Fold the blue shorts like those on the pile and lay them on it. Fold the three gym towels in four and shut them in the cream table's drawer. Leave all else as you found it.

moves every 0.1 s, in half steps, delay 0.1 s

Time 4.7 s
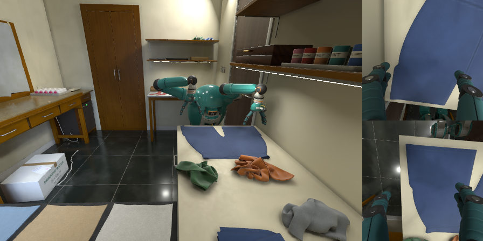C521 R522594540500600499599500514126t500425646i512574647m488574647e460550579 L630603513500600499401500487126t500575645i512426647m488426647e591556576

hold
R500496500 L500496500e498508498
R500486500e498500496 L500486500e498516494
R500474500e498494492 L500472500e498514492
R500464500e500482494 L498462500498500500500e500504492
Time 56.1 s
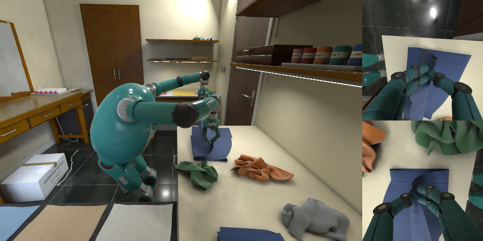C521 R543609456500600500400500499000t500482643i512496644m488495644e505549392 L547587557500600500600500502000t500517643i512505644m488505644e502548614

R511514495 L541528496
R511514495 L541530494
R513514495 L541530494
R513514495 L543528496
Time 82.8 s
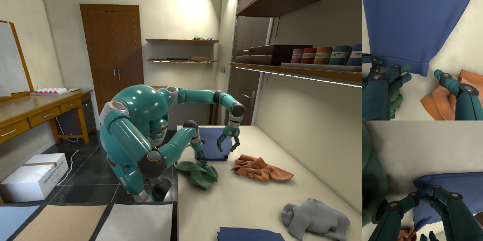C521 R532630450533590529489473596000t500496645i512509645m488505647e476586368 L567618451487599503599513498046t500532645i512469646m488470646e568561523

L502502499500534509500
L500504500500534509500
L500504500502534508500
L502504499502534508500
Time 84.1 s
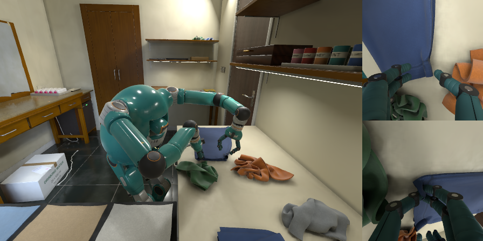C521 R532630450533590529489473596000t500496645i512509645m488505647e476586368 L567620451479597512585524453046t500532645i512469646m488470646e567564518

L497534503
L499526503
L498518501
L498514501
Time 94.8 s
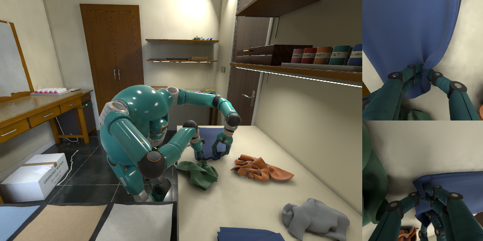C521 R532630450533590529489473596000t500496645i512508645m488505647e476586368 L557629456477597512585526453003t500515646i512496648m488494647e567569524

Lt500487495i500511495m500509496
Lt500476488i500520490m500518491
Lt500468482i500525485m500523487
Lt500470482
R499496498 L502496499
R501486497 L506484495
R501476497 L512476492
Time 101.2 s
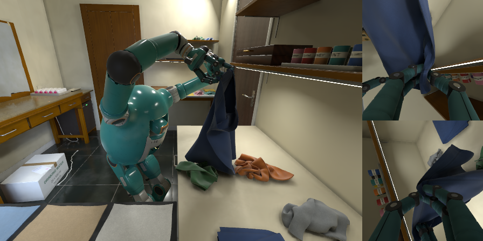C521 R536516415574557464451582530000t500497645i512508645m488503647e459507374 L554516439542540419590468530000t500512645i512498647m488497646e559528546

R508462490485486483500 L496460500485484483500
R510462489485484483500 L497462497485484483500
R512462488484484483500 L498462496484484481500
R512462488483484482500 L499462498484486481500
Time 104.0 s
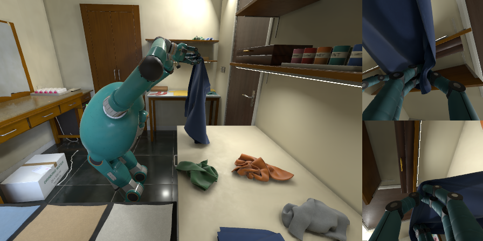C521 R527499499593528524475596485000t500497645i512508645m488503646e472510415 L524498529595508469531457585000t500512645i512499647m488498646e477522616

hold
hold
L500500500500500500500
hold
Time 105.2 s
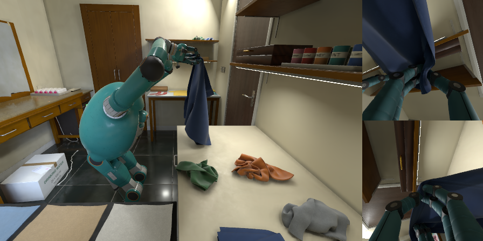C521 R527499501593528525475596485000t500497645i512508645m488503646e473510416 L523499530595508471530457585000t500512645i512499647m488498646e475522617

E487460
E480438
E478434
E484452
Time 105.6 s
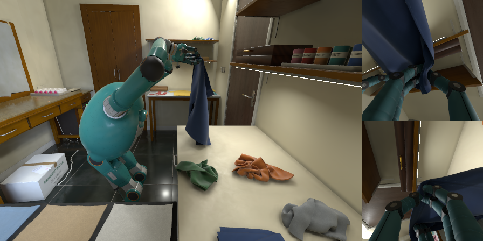C521 R527499501593528525475596485000t500497645i512508645m488503646e473510416 L523499530595508471530457585000t500512645i512499647m488498646e475522617

hold
hold
hold
hold
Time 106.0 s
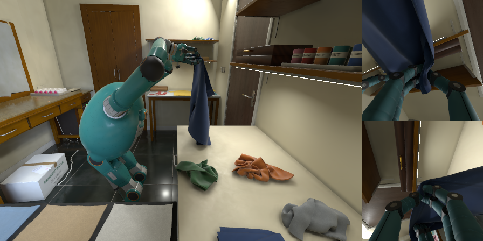C521 R527499501593528525475596485000t500497645i512508645m488503646e473510416 L523498530595508471530457585000t500512645i512499647m488498646e475522617

hold
hold
hold
hold
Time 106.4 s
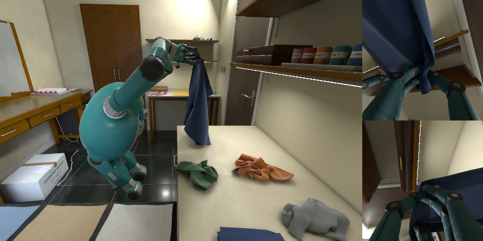C521 R527499501593528525475596485000t500497645i512508645m488503646e473510416 L523499530595508471530457585000t500512645i512499647m488498646e475522617

hold
hold
hold
hold
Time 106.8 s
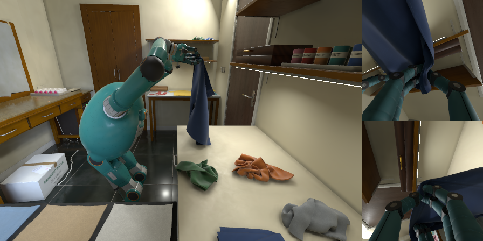C521 R527499501593528525475596485000t500497645i512508645m488503646e473510416 L523499530595508471530457585000t500512645i512499647m488498646e475522617

hold
hold
hold
hold
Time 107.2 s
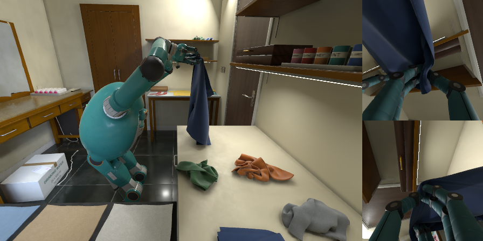C521 R527499501593528525475596485000t500497645i512508645m488503646e473510416 L523499530595508471530457585000t500512645i512499647m488498646e475522617

hold
hold
hold
hold
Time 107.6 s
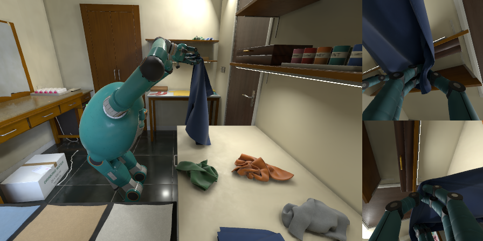C521 R527499501593528525475596485000t500497645i512508645m488503646e473510416 L523499530595508471530457585000t500512645i512499647m488498646e475522617

hold
hold
hold
hold
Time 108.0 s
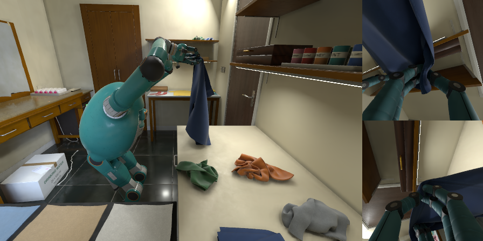C521 R527499501593528525475596485000t500497645i512508645m488503646e473510416 L523499530595508471530457585000t500512645i512499647m488498646e475522617

hold
hold
hold
hold
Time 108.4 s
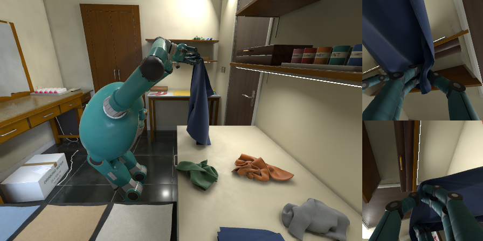C521 R527499501593528525475596485000t500497645i512508645m488503646e473510416 L523499530595508471530457585000t500512645i512499647m488498646e475522617

hold
hold
hold
hold
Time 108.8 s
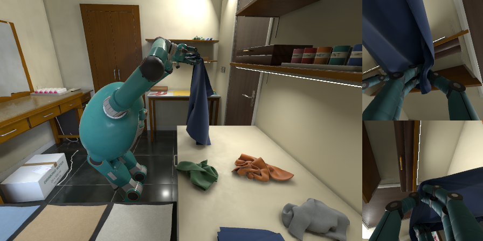C521 R527499501593528525475596485000t500497645i512508645m488503646e473510416 L523499530595508471530457585000t500512645i512499647m488498646e475522617

hold
hold
hold
hold
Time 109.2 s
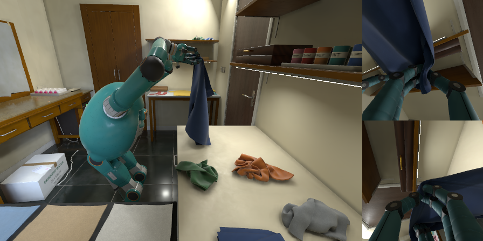C521 R527499501593528525475596485000t500497645i512508645m488503646e473510416 L523499530595508471530457585000t500512645i512499647m488498646e475522617

hold
hold
hold
hold
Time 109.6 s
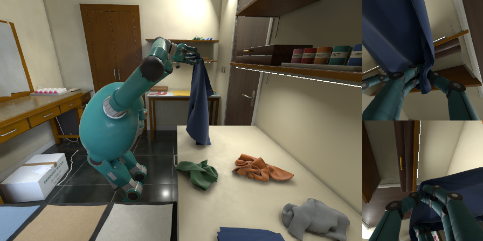C521 R527499501593528525475596485000t500497645i512508645m488503646e473510416 L523499530595508471530457585000t500512645i512499647m488498646e475522617

hold
hold
hold
hold
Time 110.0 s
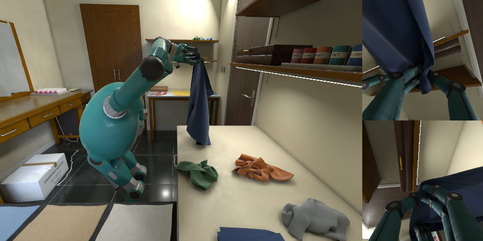C521 R527499501593528525475596485000t500497645i512508645m488503646e473510416 L523499530595508471530457585000t500512645i512499647m488498646e475522617

hold
hold
hold
B500502497
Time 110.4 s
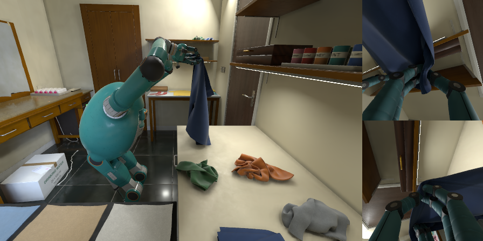C521 R527499501593528525475596485000t500497645i512508645m488503646e473510416 L523499530595508471530457585000t500512645i512499647m488498646e475522617

B501506490
B502512481
B504517473
B505522466
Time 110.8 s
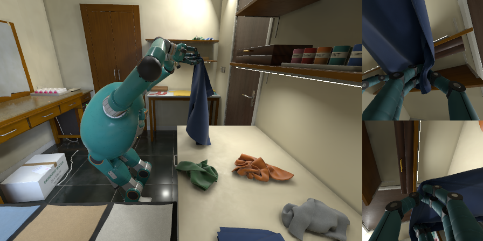C521 R527499499594528521475596486000t500497645i512508645m488503646e470510416 L524498528594508467533457584000t500512645i512499647m488498646e478522617

B505526459
B506529453
B507531448
B508534445
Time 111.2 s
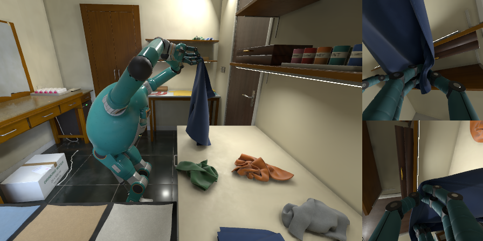C521 R527499494596528509473596490000t500497645i512508645m488503646e461510419 L528498524589508455544457579000t500512645i512499647m488498646e493522618

L502500502 B508536443
B508536441
B508535442
B508535444
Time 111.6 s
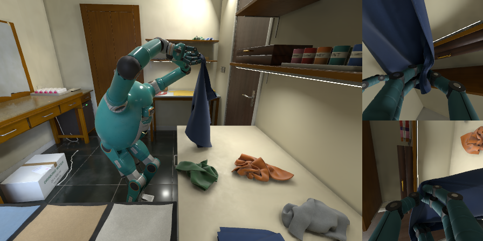C521 R526499488596528492472596494000t500497645i512508645m488503646e448510425 L532498517580508440557457570000t500512645i512499647m488498646e513522615

B507533447
B506531450
B506527455
B505523461
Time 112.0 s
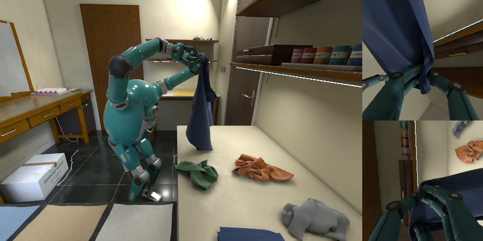C521 R524499482593528477471596499000t500497645i512508645m488503646e436510433 L535498510569508428567457560000t500512645i512499647m488498646e532522610

B504519469
B503515477
B502510485
B500504493
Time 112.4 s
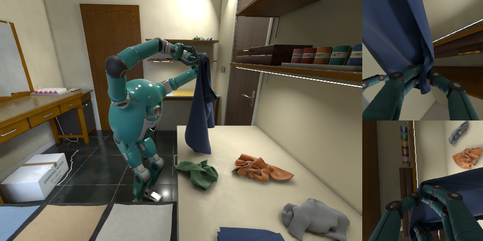C521 R522499479591528469471596501000t500497645i512508645m488503646e430510439 L536499506562508422572457554000t500512645i512499647m488498646e543522605

hold
hold
hold
hold
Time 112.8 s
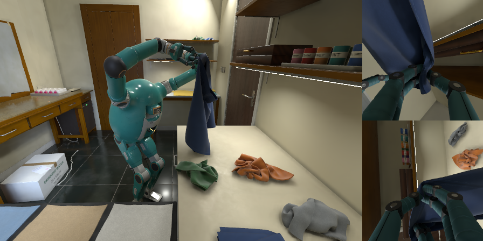C521 R521499479591528468471596502000t500497645i512508645m488503646e429510440 L535498505562508422573457553000t500512645i512499647m488498646e544522604

hold
hold
hold
L500500500
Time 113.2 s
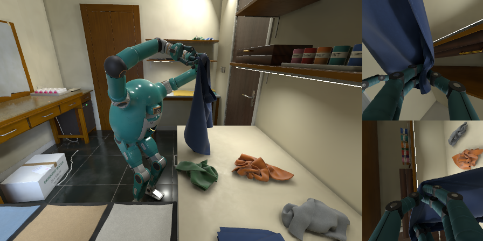C521 R522499479591528468471596502000t500497645i512508645m488503646e429510440 L535498505562508422573457553000t500512645i512499647m488498646e544522604

hold
R512498490500502500500 L517498489500502500500
R528494477500504500500 L537494473500504500500
R540492469500506500500 L551492461500506500500
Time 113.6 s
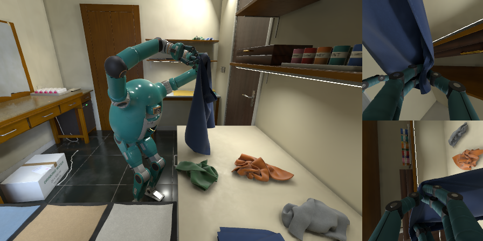C521 R523498477590528467471596502000t500497645i512508645m488503646e430510440 L538498504561508421573457552000t500512645i512499647m488498646e545522604

R543492467500508500500 L555492459500506500500
R541492468 L551492461500508500500
R540490469499506498500 L551492461499508498500
R540490469499508498500 L553490460499506498500
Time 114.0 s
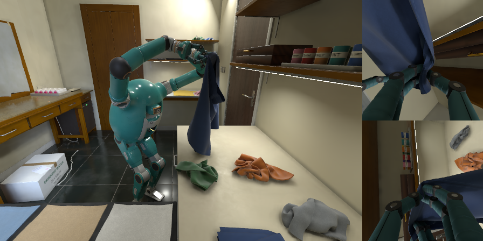C521 R532497471589528464471596503000t500497645i512508645m488503646e434511441 L548497496558509419576457549000t500512645i512499647m488498646e546526602

R540492469500508500500 L553492460500506500500
R538492467500506500500e517498511 L553492460500506500500
R538492467499506498500e517498511 L553492460499506498500
R540490469499506498500 L551492461499506498500
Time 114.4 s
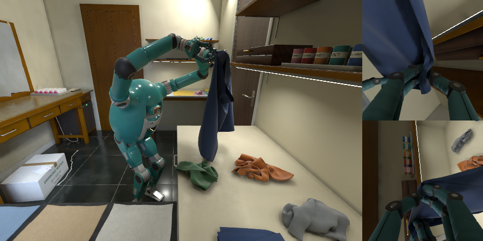C521 R540495464587528459471596505000t500497645i512508645m488503646e439511443 L559495487554509416578457546000t500512645i512498647m488498646e548528597

R540490469499506498500 L551490461500508500500
R540492469500508500500 L551492461498508501500
R538492467500508500500 L551490461497506499500
R540490469499506498500 L554490462499506498500e495498467
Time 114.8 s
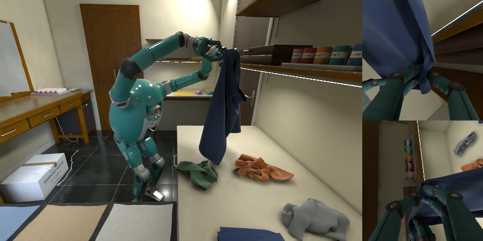C521 R549493457585528455471596506000t500497645i512508645m488503646e444511446 L570493478549509413580457541000t500512645i512498647m488498646e548530590

R538490467499506498500 L551490461499506498500e492490462
R525492476 L536492474e494496473
hold
R499498498499502498500
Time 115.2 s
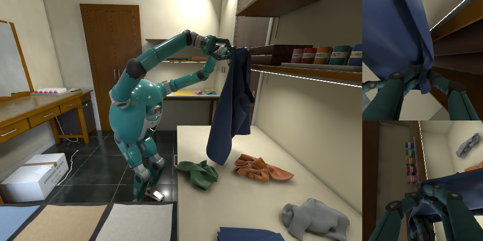C521 R557491450583528452472596507000t500497645i512508645m488503646e450512450 L580491469546508411582457538000t500512645i512498647m488497646e546529583

L499500503500500500500
hold
hold
hold
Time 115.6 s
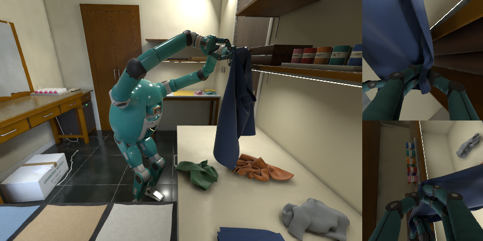C521 R557492450583528451472596507000t500497645i512508645m488503646e450512450 L580491469546508411582456538000t500512645i512498647m488497646e546529583

R496498501 L499498503
R496502501 L499502503
R497518502501500502500 L499520506501500502500
R497536502502500503500 L499538506502500503500
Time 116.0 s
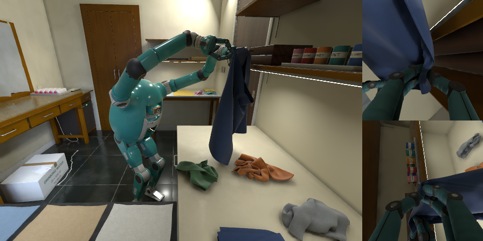C521 R557492450583527452472596507000t500497645i512508645m488503646e450512449 L580491469546508411582456538000t500512645i512498647m488497646e547529583

R495546503502500503500 L499544506502500503500
R495546503502502503500 L497544507504500502500
R495544503504502502500 L497546507
R496544505504500502500 L498546508502498503500
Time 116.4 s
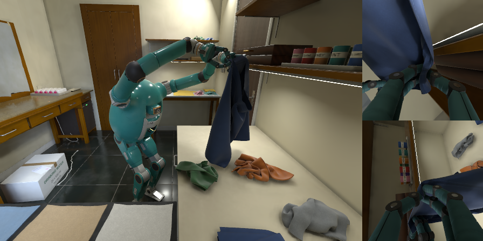C521 R557502451582530452470595509000t500497645i512508645m488503646e449515446 L580501470545511411582457537000t500512645i512498647m488498646e549533586

R496546505 L498546508502498503500
R495546503502500503500e494512487 L497544507502500503500
R497546502e492510488 L497544507502500503500
R493540507504500502500 L497542509504500502500
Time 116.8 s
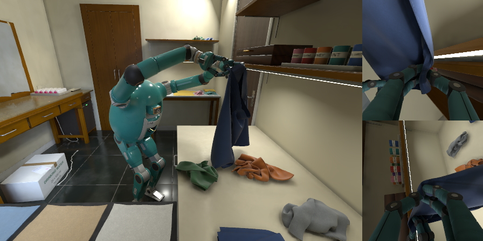C521 R556512452582533453468594511000t500497645i512508645m488503646e448519443 L579511471545513412583458536000t500512645i512498647m488497646e550538589

R487532520505500504500 L489534524505500504500
R479522533506502506500 L481524537506500506500
R476518540507502507500 L478516543507500507500
R476518540507500507500 L478518543507498507500
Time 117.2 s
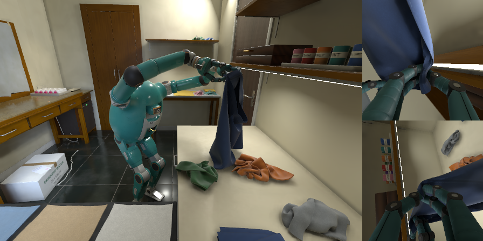C521 R553519457581537454466593514000t500497645i512508645m488503646e448520442 L576518476544518412585459534000t500512645i512498647m488497646e551541595

R476520540506500506500 L478518543506498506500
R476520540506500506500 L478518543507500507500
R477518541507500507500 L478516543507500507500
R477518541507500507500 L478518543506500506500
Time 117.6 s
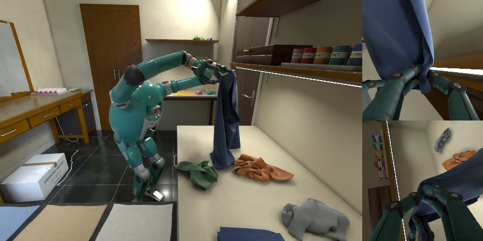C521 R549522465580541456463591518000t500497645i512508645m488503646e448519443 L572522484544523413586461533000t500512645i512498647m488497646e551540603

R478518539506502506500 L478520543506500506500
R476518540506502506500 L478520543507500507500
R476516540507500507500e504490509 L478516543507498507500e489488541
R476518540507500507500e505490511 L476516544507498507500
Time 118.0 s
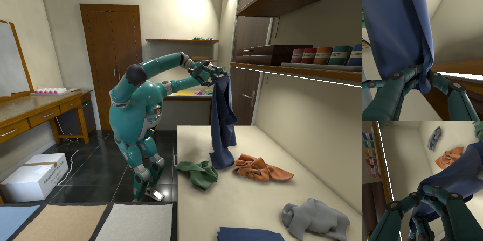C521 R544527474577547457459588523000t500497645i512508645m488503646e450518445 L568526493542529414588463531000t500512645i512498647m488497646e550540611

R476518540506500506500e507494510 L476516544506500506500
R478520539506500506500e507494510 L478520543508500504500
R479522538507500507500 L479522540509500506500
R478526536507500507500 L480526539507500507500
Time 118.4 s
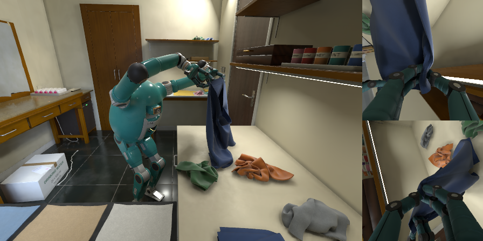C521 R539532483575553460455585527000t500497645i512508645m488503646e451517447 L562531503541536416589465529000t500511645i512498647m488497646e548539620

R478528536507500507500 L480528539507498507500
R479528538507500507500 L480528539507498507500
R479528538507500507500 L480526539506500506500
R478528536506500506500 L479528540506500506500
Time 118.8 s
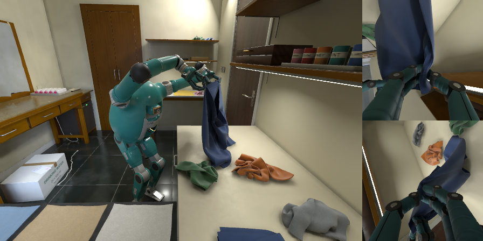C521 R535537490573558463451582531000t500497645i512508645m488503646e454517449 L558536510540541418590468528000t500511645i512498647m488497646e545538627

R478528536506500506500 L479528540507500507500
R478528536507500507500 L479528538507500507500
R479528538507500507500 L479528538509498506500
R481528537507500507500 L480528539509498506500
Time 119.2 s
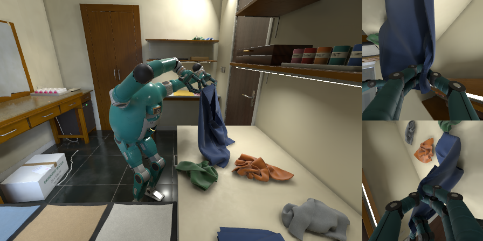C521 R530544499570563466448578535000t500497645i512508645m488503646e457517451 L553543519538547420592471526000t500511645i512498647m488497646e541538635

R478530536507500507500 L480526539506500506500
R478530536507502507500 L479528540506500506500
R478528536506500506500 L479528540507500507500
R478528536506500506500 L480528539507500507500
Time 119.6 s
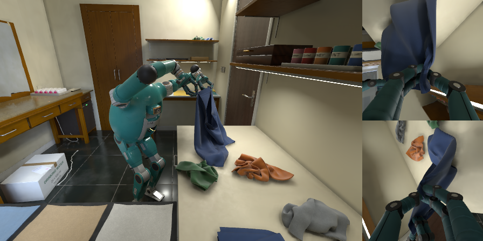C521 R526550507567568469444573540000t500497645i512508645m488503646e461518455 L549550527536553423593473525000t500511645i512498647m488497646e536537643

R478528536507500507500 L479528538509500506500
R480526532507500507500 L481526537508498504500
R489514519 L488516522505498504500
hold
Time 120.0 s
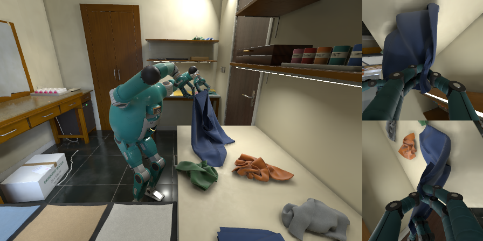C521 R522555514565571473442569542000t500497645i512508645m488503646e464520458 L545555533534557425594475524000t500511645i512498647m488497646e529535650

hold
R500500500 L501500502500500500500
R498500501
hold
